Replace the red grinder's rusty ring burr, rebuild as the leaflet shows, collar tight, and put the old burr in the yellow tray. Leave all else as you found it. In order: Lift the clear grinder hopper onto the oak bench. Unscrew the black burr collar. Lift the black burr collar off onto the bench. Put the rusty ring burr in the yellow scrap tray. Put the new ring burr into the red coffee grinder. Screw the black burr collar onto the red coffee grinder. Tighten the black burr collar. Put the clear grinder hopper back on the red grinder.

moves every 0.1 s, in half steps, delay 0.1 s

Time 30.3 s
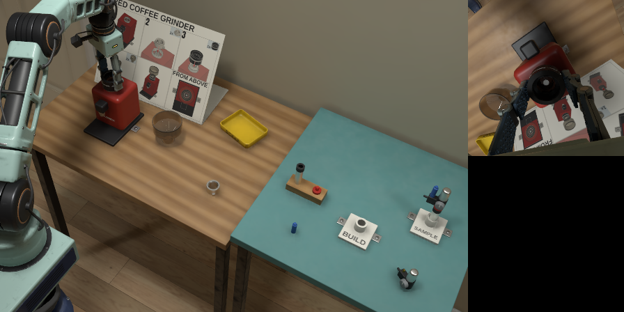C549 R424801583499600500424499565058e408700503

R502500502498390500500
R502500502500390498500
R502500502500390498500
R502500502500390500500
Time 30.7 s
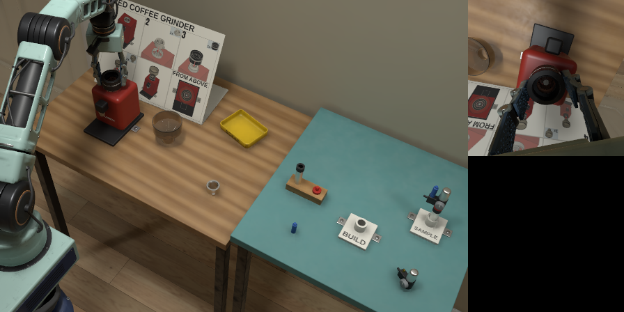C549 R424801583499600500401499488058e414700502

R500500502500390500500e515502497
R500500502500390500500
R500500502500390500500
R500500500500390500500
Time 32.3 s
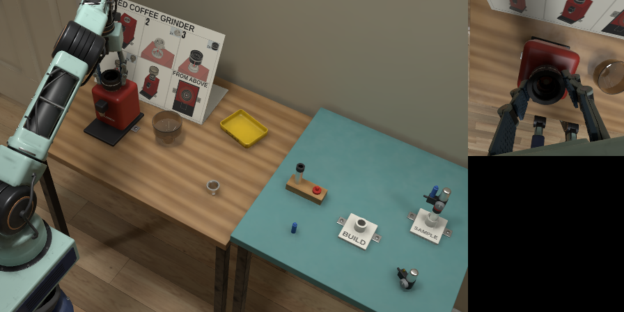C549 R424800584500600500600500502058e431705500

R500498500
hold
hold
R500482500
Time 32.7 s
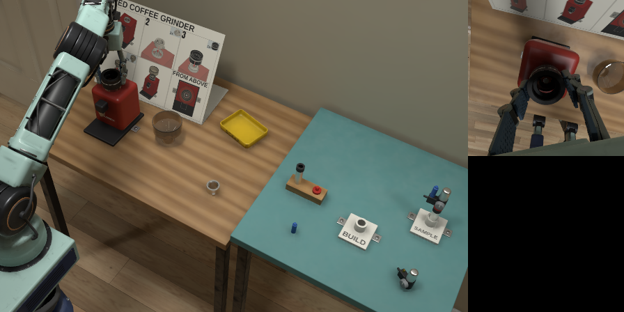C549 R424800584500600500600500502058e432705499

R503462494
R513446472500502500500
R525448446500506502500
R537470422500506502500
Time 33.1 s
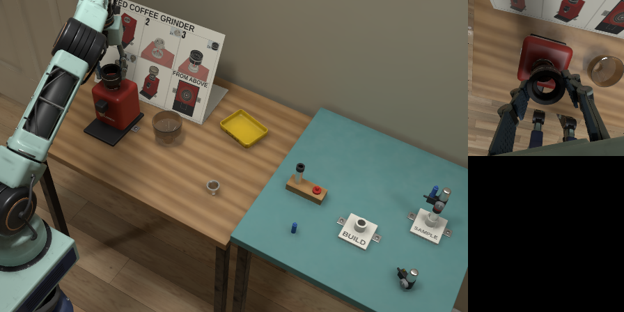C549 R426791580501600501600499501058e433700496

R542502408498508500500
R542530408498510500500
R538546416498510502500
R537562422498510502500
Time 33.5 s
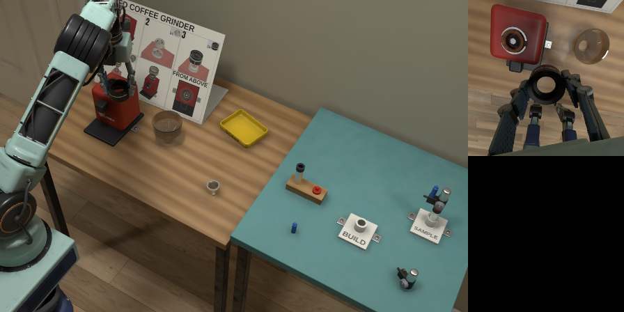C549 R435793561501600501600499495058e439687482

R533572431498510500500
R528584440498510500500
R521590453500510500500
R517598465500510500500
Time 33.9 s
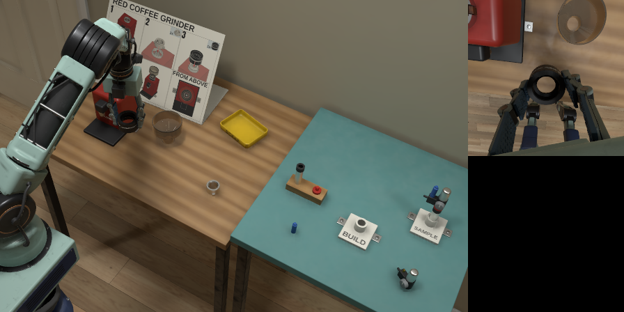C549 R441810546500600500599500487058e444686477

R511602474500508500500
R507598485
R504594491500504498500
R501568496
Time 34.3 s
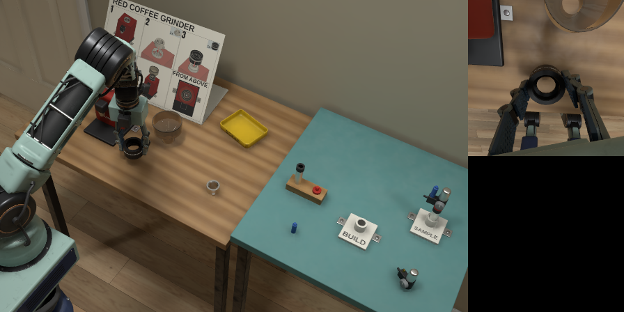C549 R444829542500600500598500482058e449695482

R500540500
R500520500
R500510500
R500504500
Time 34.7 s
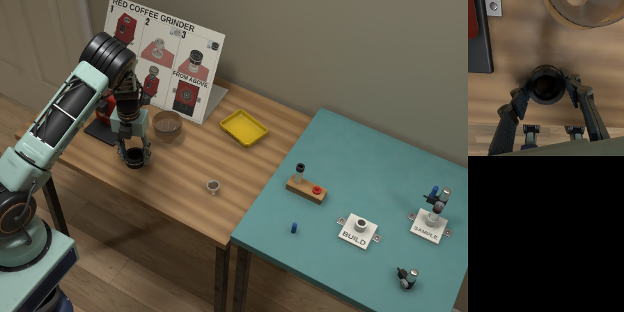C549 R444840541501600500598499481058e449702487

hold
hold
R500504500500500500515
hold
hold
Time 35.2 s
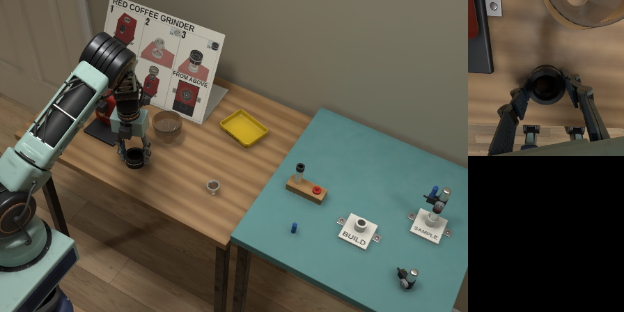C549 R444840541500600500598500481058e449702487

R500500500
hold
hold
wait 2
R500482500
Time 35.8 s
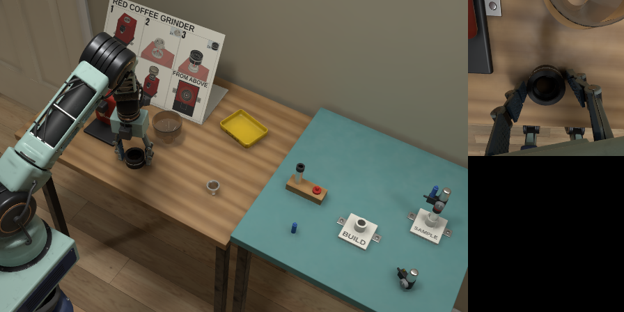C549 R444841541501600500598500481073e449702487

R500462500
R497434504506498499500
R494414511513496496500
R488404520522492494500
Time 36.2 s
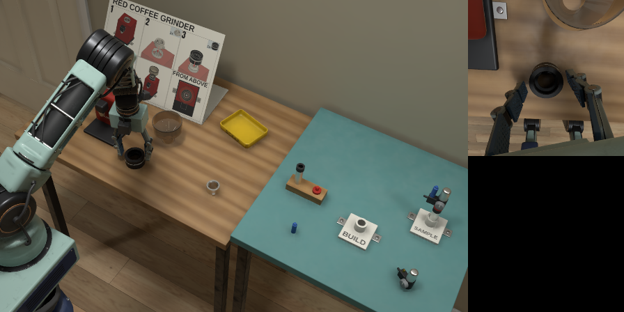C549 R444833542501600502598500481073e448696483

R478410528528490491500
R477416534534488492500
R477422536536486493500
R479430537538486495500
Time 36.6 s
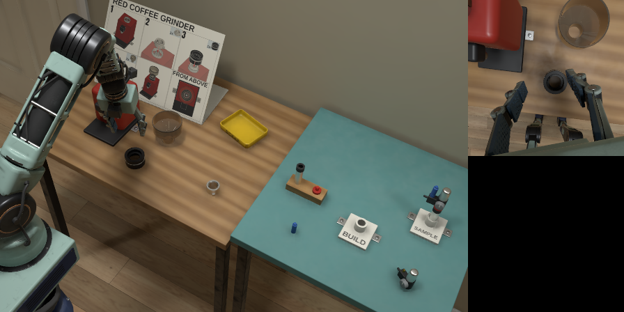C549 R440813547506597523599497488073e440680473

R477436536539486497500
R474440538539486499500
R471438543540486502500
R468438553538486503500
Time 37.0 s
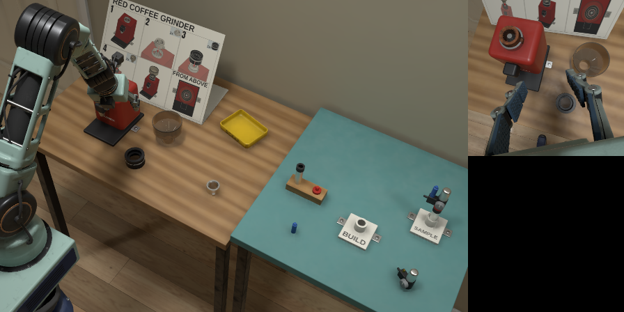C549 R435798555504586551600496498073e427669466

R465440565538486505500
R470468572533488506500
R474500570528490505500
R484522552516494503500
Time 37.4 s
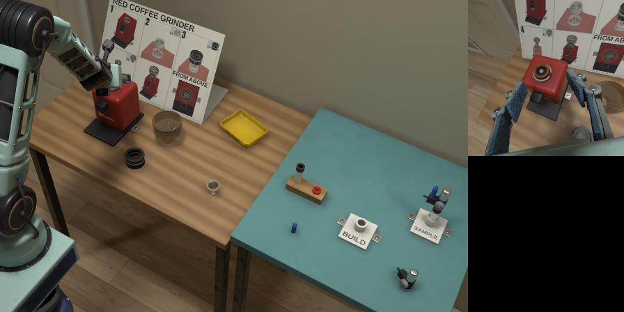C549 R427787568495569572600499507073e417668469

R492526529508498501500e490526543
R498516510
hold
hold
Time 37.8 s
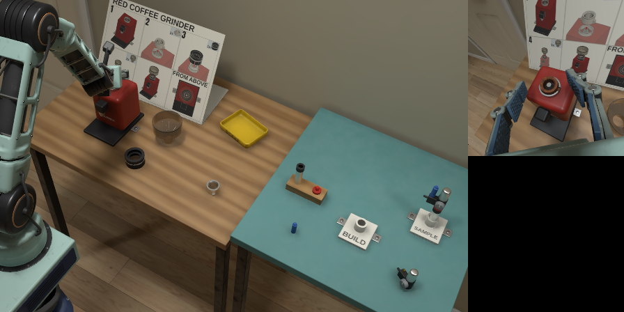C549 R425791576492563577599500510073e416673477

hold
R500518512500500500475
R498534522e491526537
R497538524e482530541
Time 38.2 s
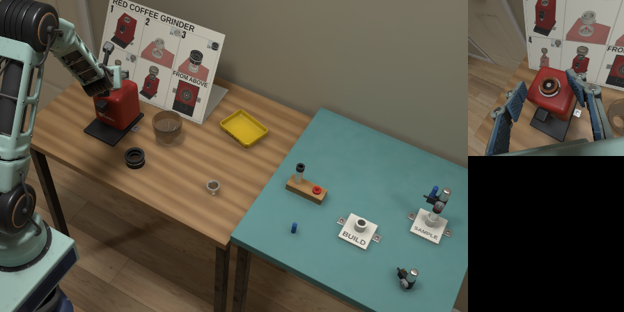C549 R425791576492563578599500510073e416674479

R496530520
R500522512500500498500
R500516508
R499508504
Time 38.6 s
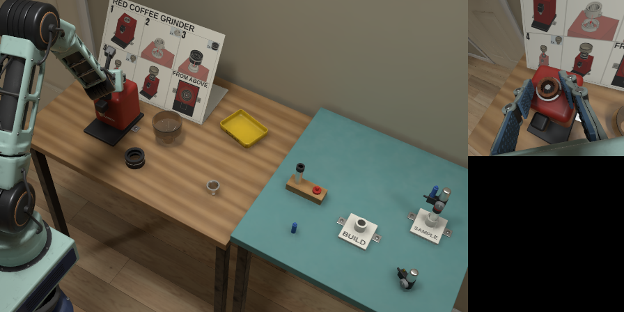C549 R425799581492563577599500510048e414680486

hold
hold
R500500500500500500460
R500500500500500500460
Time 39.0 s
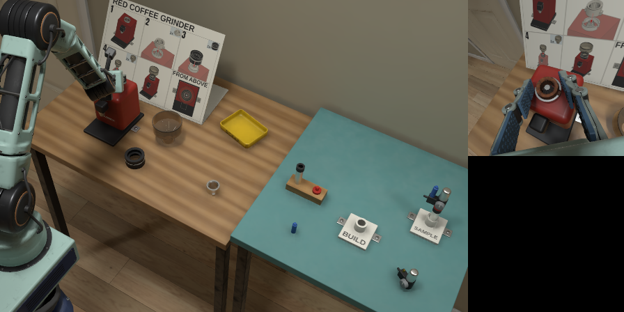C549 R424800582492563578599500510048e414680487

R500500500500500500460
R500500500500500500461
hold
hold
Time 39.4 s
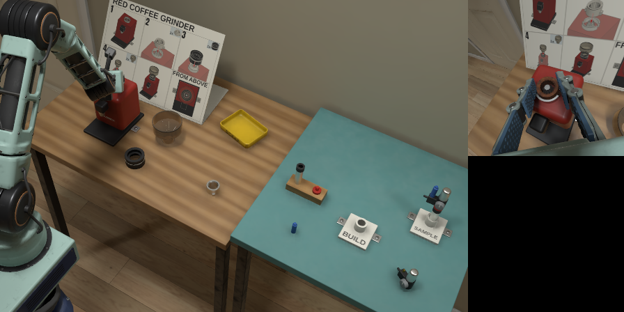C549 R424800582492563577599500510038e414681487

hold
hold
R500480500
R506462501
R533450498500506500500
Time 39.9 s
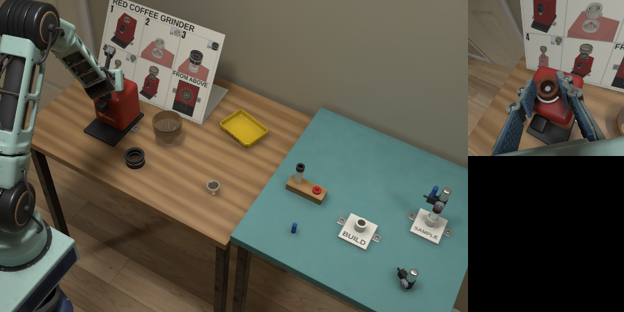C549 R424798582492563578599500510038e413680486

R564452496500510500500
R593474495500514500500
R607498494500516500500
R613514493500520500500
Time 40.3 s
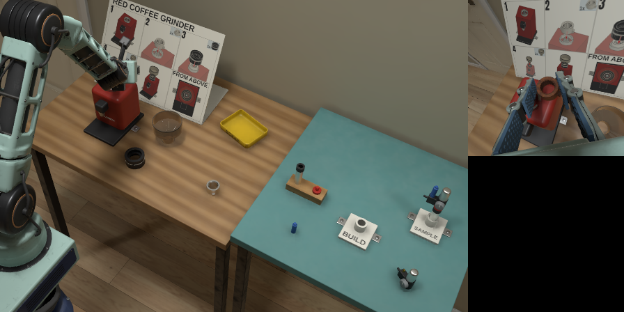C549 R440790581499563578600500502038e418675480

R611518495502524500500
R611522493500528500500
R607524492500528500500
R611526493500530498500
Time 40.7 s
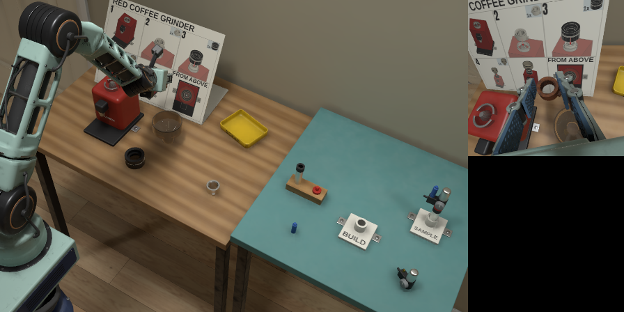C549 R464795580512563577599500484038e425680483

R609530494500532498500e517536528
R607534494500532498500
R605536492500532500500
R603538493500530500500
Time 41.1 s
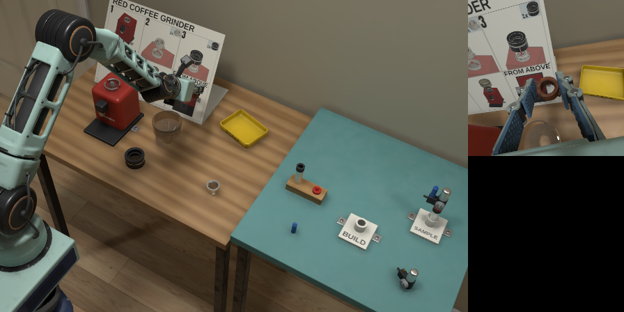C549 R488802578530563572592500462038e429688488

R603542493500528498500
R601550493500524498500
R597556494500522498500
R584562496500518498500
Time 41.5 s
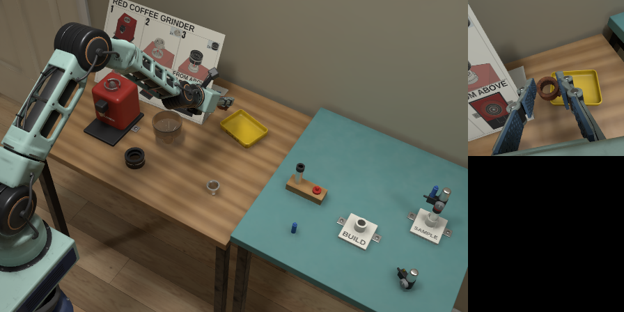C549 R511812577543563565583500445038e435700495

R570566495500516498500e531574520
R542556496e519558516
R515540499500504500500e505540515
R500520502500502500500e494520511
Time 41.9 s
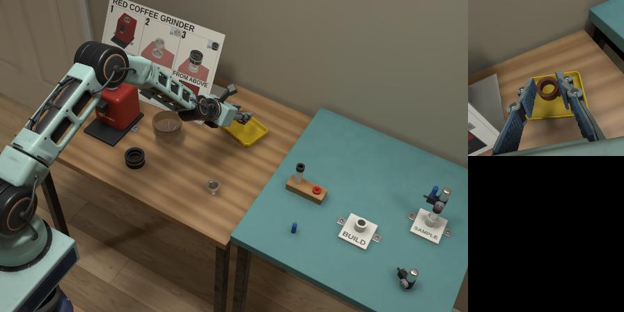C549 R524825576549563560578500437038e442715499

Re497508506
R500500500
hold
R500504500
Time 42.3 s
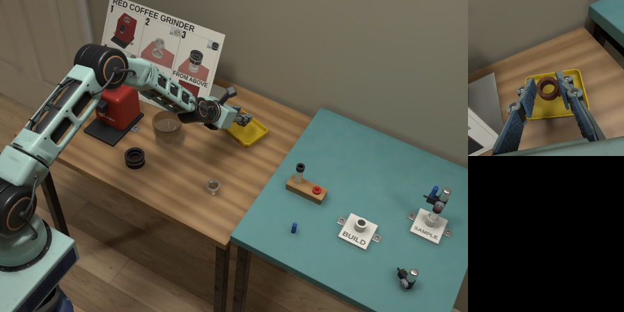C549 R524827576549563560577500437038e441717500

R507520497
R511536496
R509542498
R504536499
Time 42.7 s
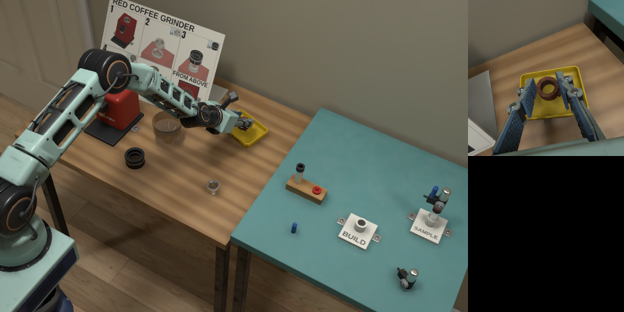C549 R525832576549563560577500437038e443721500

R500526500
R498518500
R498510500
hold
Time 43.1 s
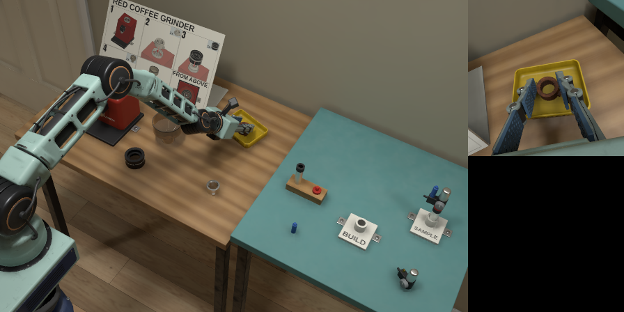C549 R525837576549563560577500437038e443727502

hold
R500504500500500500516
hold
hold
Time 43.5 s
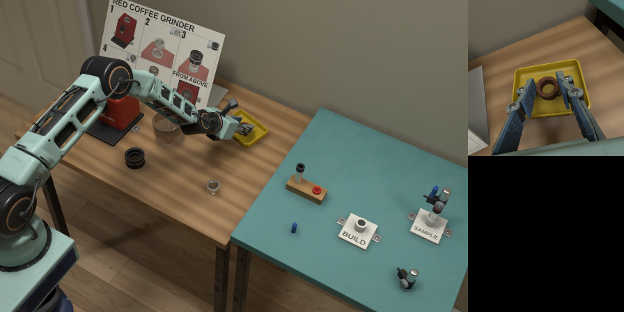C549 R525838576549563560577500437043e443727502

hold
hold
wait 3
R500484500
R499464496500502500500
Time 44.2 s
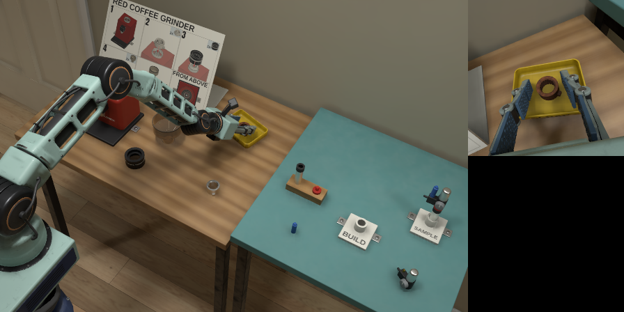C549 R525838576549563560577500437054e443727502

R491442482
R480434464498504502500e481422484
R469444439498506502500e470420484
R460464421498508502500e461430489
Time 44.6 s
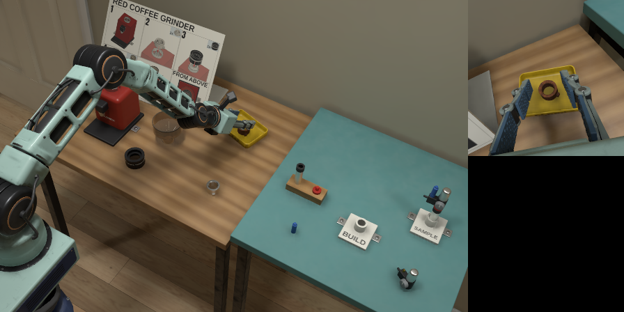C549 R523827572550563559576500435054e440716500

R456478412498510502500
R456482410498512502500
R456488410498512502500
R456494408497514504500
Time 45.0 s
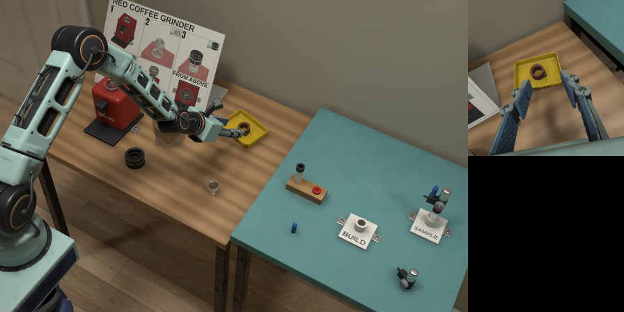C549 R514820553554564555571500430054e431702498

R456498408497514504500e469468490
R455500406498514502500e473472491
R457504406498512502500
R458508409498510502500
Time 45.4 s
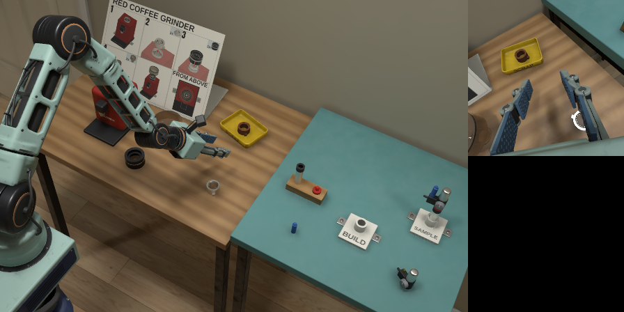C549 R504819533558566548564500423054e424695497

R464520412498508502500
R471528427498506502500
R488534455498506502500
R504530489
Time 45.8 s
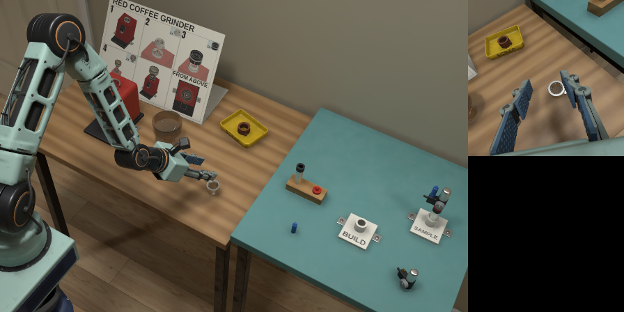C549 R496823515560567544559500420054e422695497

R506520503
R502506502
hold
hold
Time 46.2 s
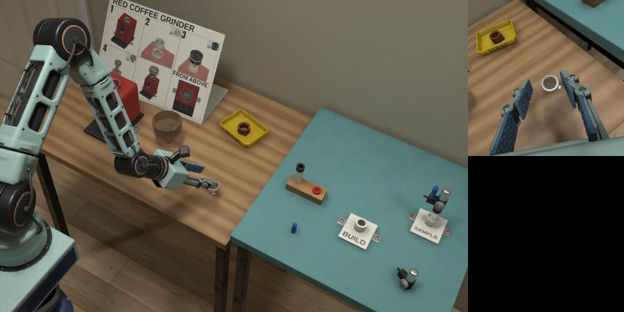C549 R497827513560567543558500419054e423700500

R509518504500500500497
R519536508e526534511
R524546511e530544514
R522544512
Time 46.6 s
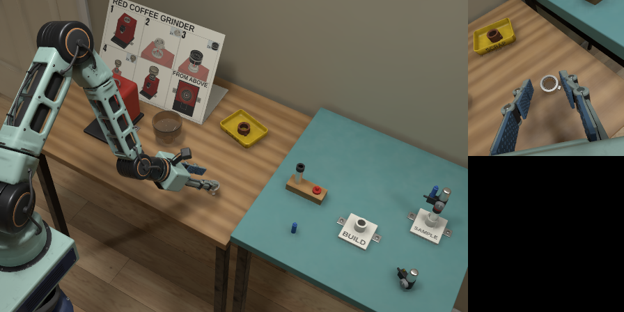C549 R499831514560567543558500419051e425703501

R512534510
R509522506
hold
R502502500
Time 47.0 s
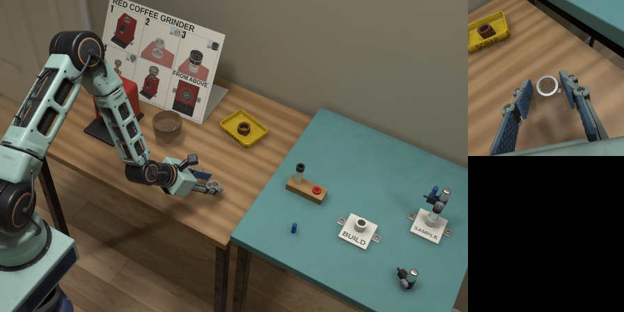C549 R502838516560567543558500419051e429711504

hold
hold
R500500500500500500460
R500500500500500500460
R500500500500500500460
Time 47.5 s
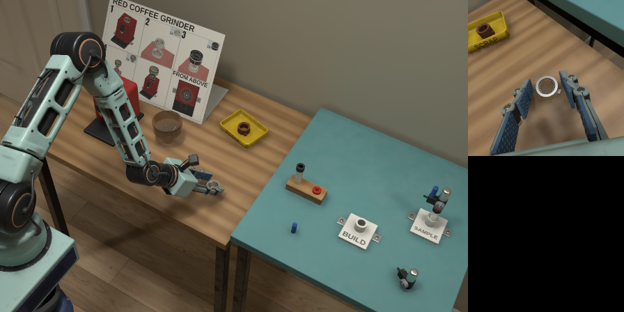C549 R503838516560567543558500419051e429711504

R500500500500500500460
R500500500500500500490
R500500500500500500490
R500500500500500500490
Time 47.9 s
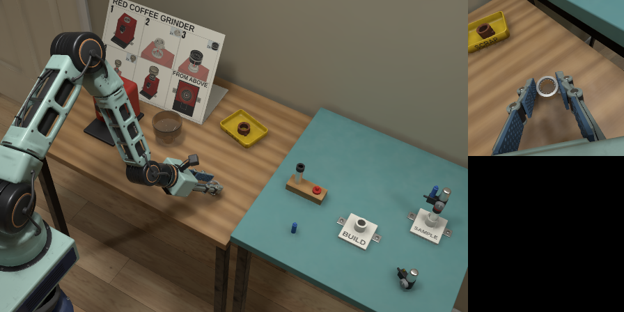C549 R503838516560567543558500419038e429711504

hold
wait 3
R498482500
R496462501500498500500
R480438510500492500500
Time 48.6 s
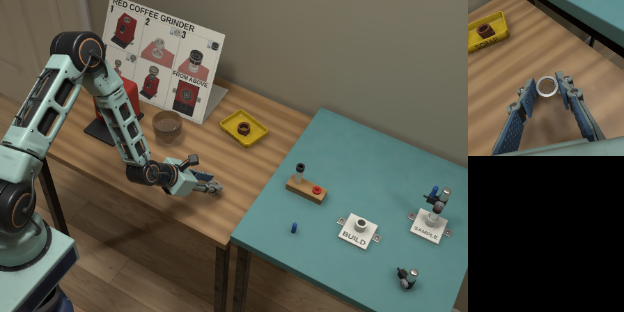C549 R503838516560567543558500419038e429710503

R463424522500486500500
R443422530500482500500e463418460
R432434536500478500500
R423442542500474500500
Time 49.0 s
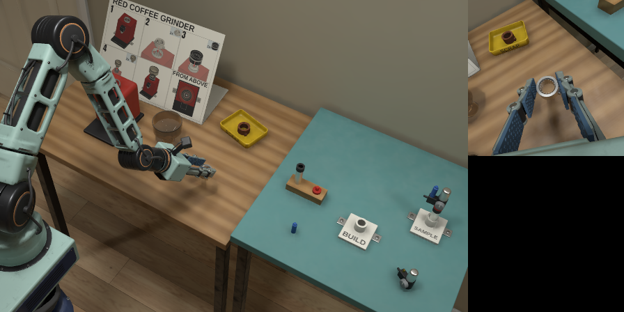C549 R495822520556567548565500424038e422695497

R420450544500472500500
R418454547500470500500
R418458547500468500500
R418460547502466500500e484458458
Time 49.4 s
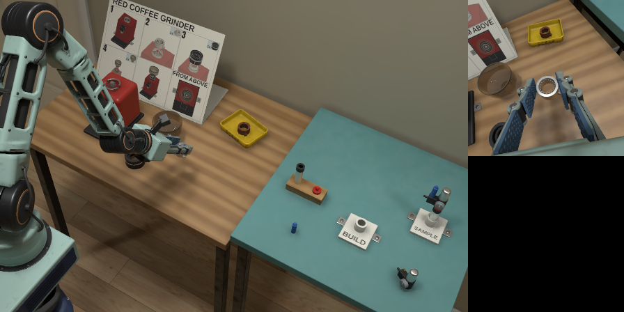C549 R477810530545568558580499440038e412682489

R415462549502464502500
R415466549500464502500
R413468553500464500500
R412468555500466500500
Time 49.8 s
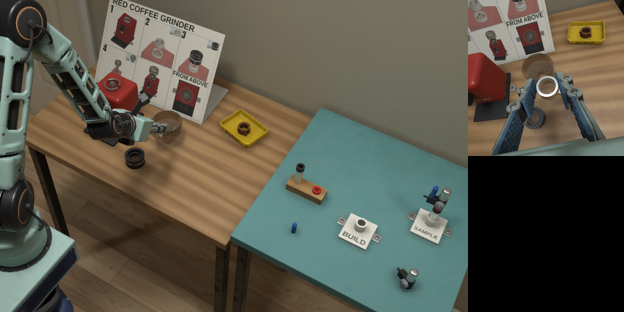C549 R459802540528568568593500462038e408674480

R415468553502470500500
R414472555502472500500
R416476557500476500500
R421478560500480502500
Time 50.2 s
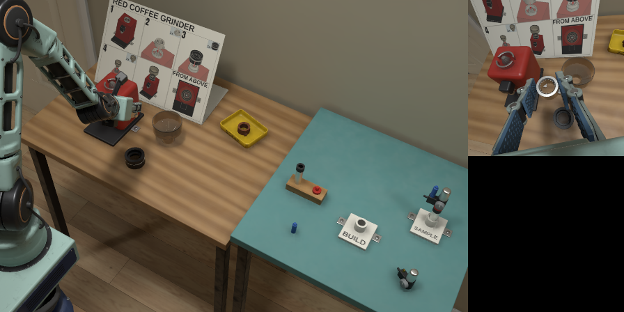C549 R440796552512567573599499485038e404669475

R430482558500482502500
R453492546502488500500
R476498532502494500500
R489500516
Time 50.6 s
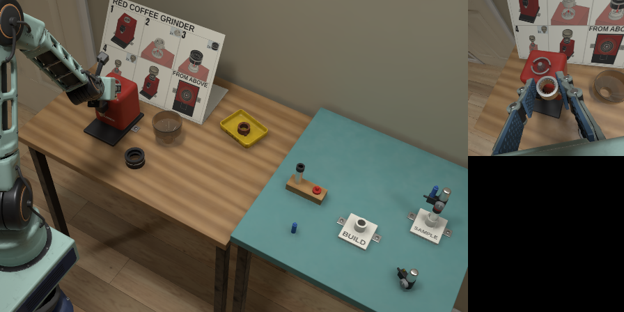C549 R425792564502568574600500497038e401669474

R497500506500498500500
hold
hold
R501502525
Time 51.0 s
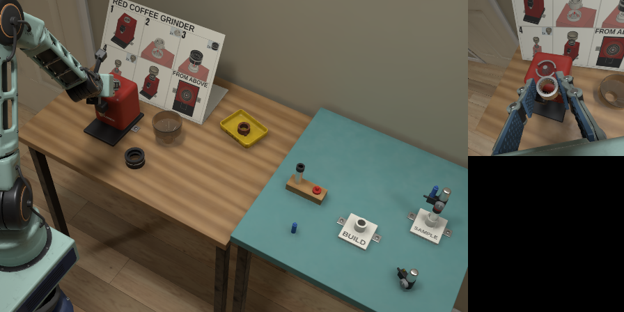C549 R424792566501568574600500499038e401670476

R500504551
R501508571
R501510571
R502514545
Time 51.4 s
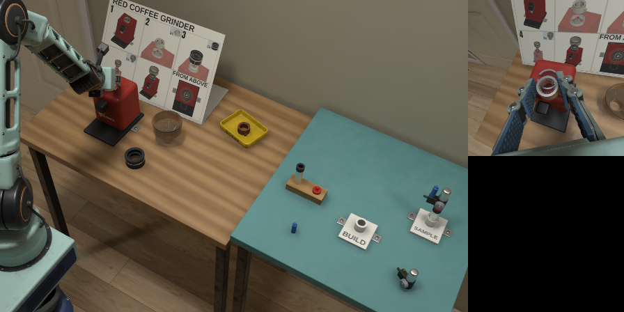C549 R424793576501568574600500499038e401673480

R501516518502498500500
R500512502
hold
hold
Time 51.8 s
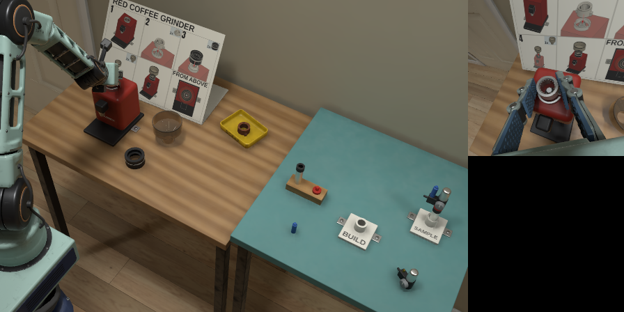C549 R424796582500567574600500500038e402677485

hold
R500502500
R500506500
R500510500
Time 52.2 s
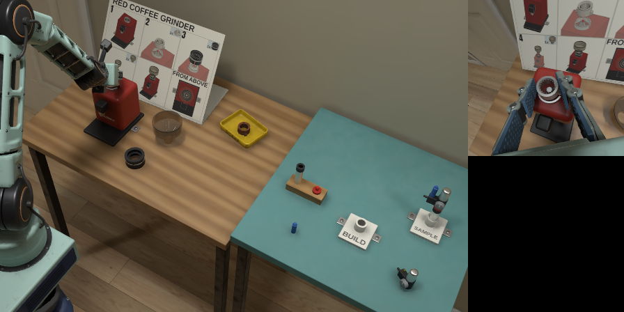C549 R424797582500567574600500500038e402678485

R500514498
hold
R500502500
hold
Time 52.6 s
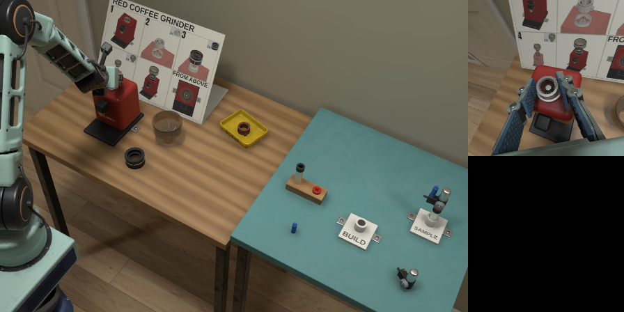C549 R424799582500567574600500500038e401679487

hold
R500504500
R500510500
R500512500
R500510500
